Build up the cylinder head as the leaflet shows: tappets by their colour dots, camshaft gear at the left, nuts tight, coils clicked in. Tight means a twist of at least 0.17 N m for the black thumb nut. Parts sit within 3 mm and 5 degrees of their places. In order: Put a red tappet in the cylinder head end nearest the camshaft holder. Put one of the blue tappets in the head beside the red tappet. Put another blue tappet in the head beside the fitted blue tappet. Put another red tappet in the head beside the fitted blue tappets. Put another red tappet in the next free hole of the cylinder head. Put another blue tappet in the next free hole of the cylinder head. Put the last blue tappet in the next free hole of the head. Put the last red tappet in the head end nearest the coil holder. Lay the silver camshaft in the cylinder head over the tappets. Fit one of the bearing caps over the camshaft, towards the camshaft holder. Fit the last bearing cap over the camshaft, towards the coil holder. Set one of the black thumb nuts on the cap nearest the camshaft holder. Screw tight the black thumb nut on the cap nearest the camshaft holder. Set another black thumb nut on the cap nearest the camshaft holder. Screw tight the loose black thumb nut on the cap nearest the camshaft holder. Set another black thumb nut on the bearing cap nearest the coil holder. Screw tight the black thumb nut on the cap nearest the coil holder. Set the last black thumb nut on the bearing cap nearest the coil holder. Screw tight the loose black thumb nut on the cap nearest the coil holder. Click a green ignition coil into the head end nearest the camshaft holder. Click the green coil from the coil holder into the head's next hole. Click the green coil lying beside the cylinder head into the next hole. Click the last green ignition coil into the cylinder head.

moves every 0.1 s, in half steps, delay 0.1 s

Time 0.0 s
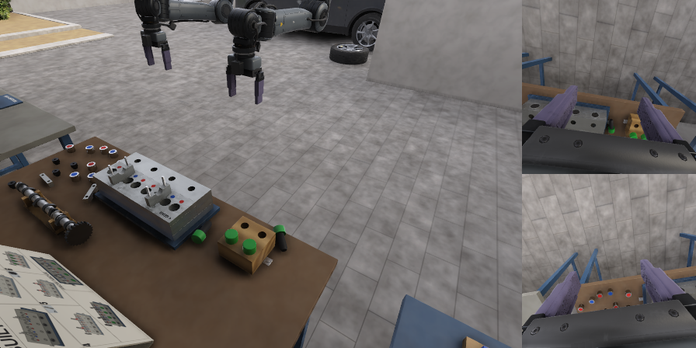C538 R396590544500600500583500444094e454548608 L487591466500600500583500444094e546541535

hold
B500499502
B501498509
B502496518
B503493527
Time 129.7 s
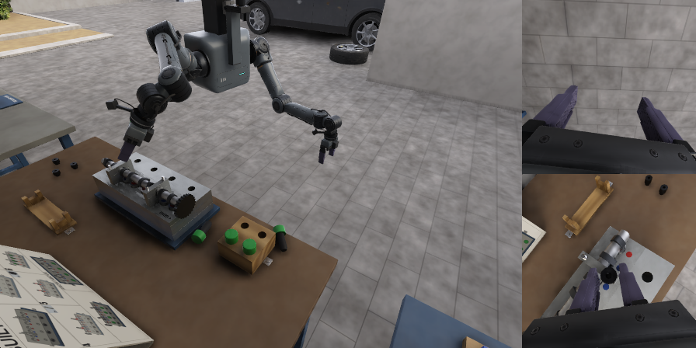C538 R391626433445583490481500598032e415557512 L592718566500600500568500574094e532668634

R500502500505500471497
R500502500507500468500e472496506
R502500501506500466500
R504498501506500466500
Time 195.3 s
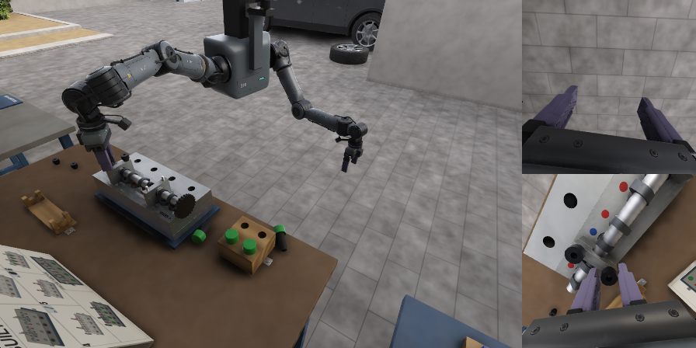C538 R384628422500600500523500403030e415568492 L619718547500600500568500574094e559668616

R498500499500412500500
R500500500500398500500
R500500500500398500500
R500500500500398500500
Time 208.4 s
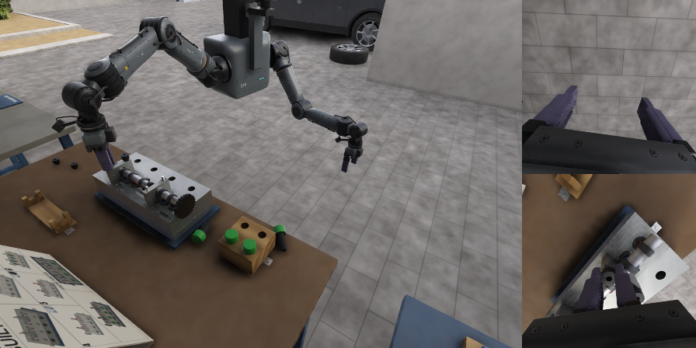C538 R384628422500600500472500596022e415551503 L619718547500600500568500574094e559668616

hold
hold
hold
R500496500
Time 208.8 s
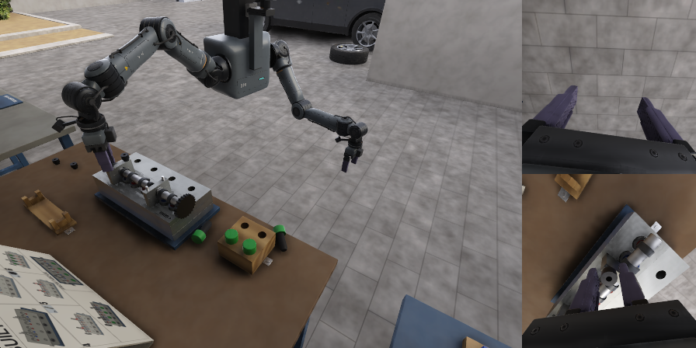C538 R384628422500600500473500596033e414551503 L619718547500600500568500574094e559668616

R499478502500498500500
R491460505500496500507
R465464523500486500500
R437482540500476500500
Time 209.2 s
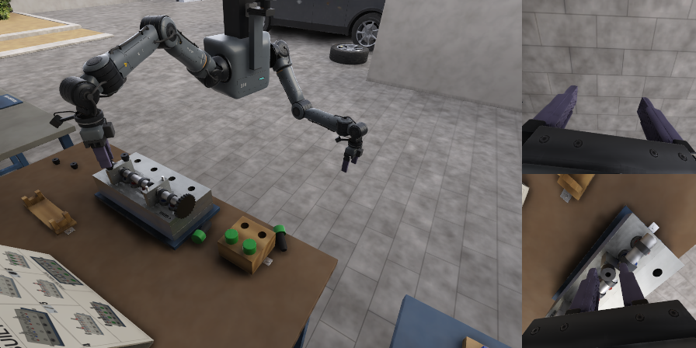C538 R383623422500600500471500596033e415549504 L619718547500600500568500574094e559668616

R423502551500470500500
R417518555500468500500
R419530553500468500500
R420534552500468500500
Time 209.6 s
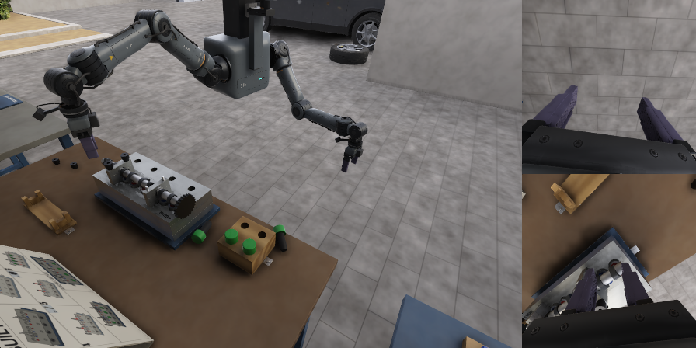C538 R367623432500600500452500588040e409546510 L619718547500600500568500574094e559668616

R420536552500468500500
R420536552500470500500
R421536553500470500500
R421536553499468502500
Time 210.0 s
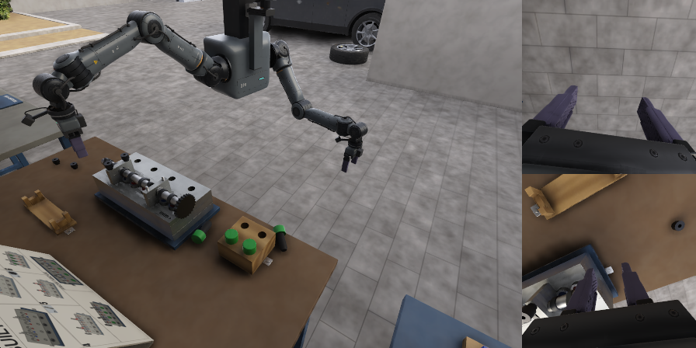C538 R349631444501600500432500573040e400548513 L619718547500600500568500574094e559668616

R420534552499468502500
R420534552502470501500
R420534552502470501500
R421536553500468500500
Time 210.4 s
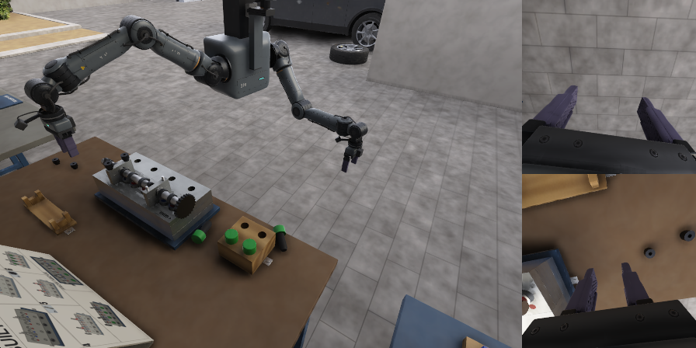C538 R331639456500600500416500555040e392553516 L619718547500600500568500574094e559668616

R421536553500468500500
R420536552499470502500
R420534552499470502500
R421534550500470500500
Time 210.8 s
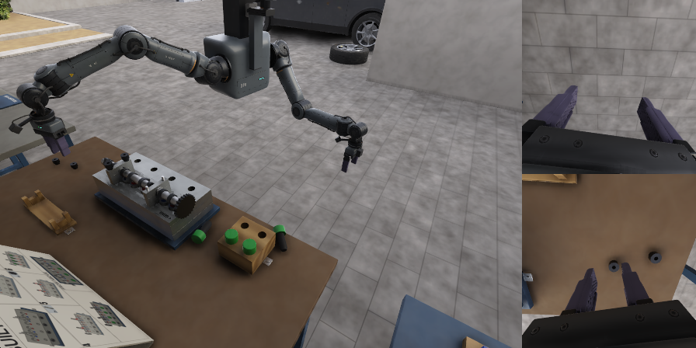C538 R314647467500600500406500533040e382562519 L619718547500600500568500574094e559668616

R427536549500472500500
R436538544499474502500
R458538528500482503500
R479536511502492501500
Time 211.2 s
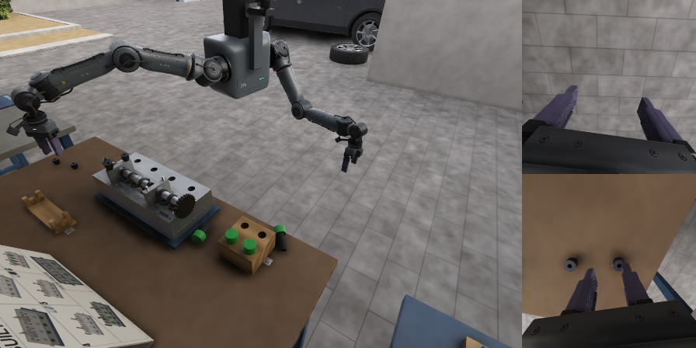C538 R297654478501600499401501511040e371576524 L619718547500600500568500574094e559668616

R492522504
hold
hold
hold
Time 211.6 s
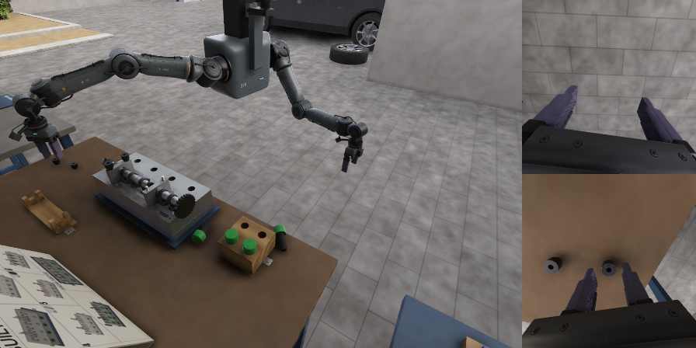C538 R295660479500600500400500508040e369581524 L619718547500600500568500574094e559668616

R500512497
R501524496
R502526497
R501520498
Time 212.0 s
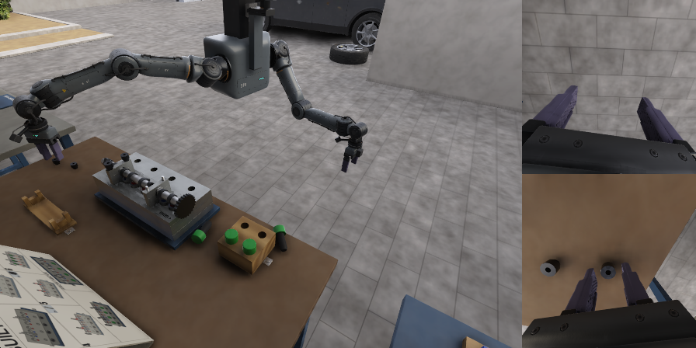C538 R295662479500600500400500508040e369582524 L619718547500600500568500574094e559668616

R500512500
hold
hold
R500500500500500500460
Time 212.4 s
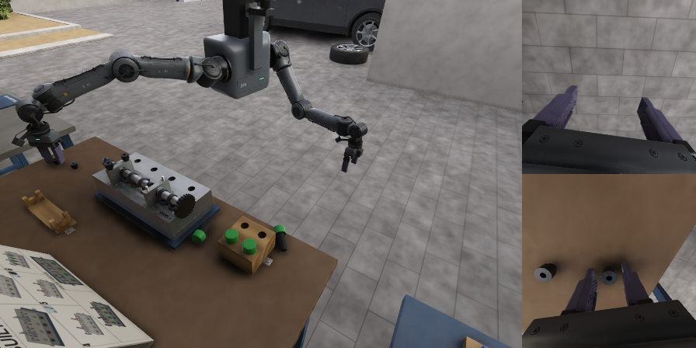C538 R295665479500600500400500508040e369584523 L619718547500600500568500574094e559668616

hold
hold
hold
hold
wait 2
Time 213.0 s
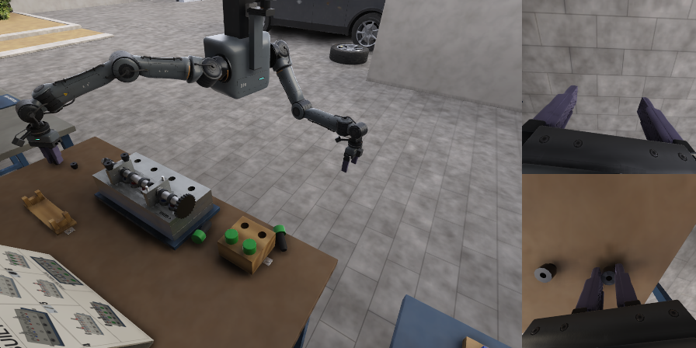C538 R295665479500600500400500508021e369584523 L619718547500600500568500574094e559668616

hold
R501496498
R509480495
R524464488
R549460472
R576468457
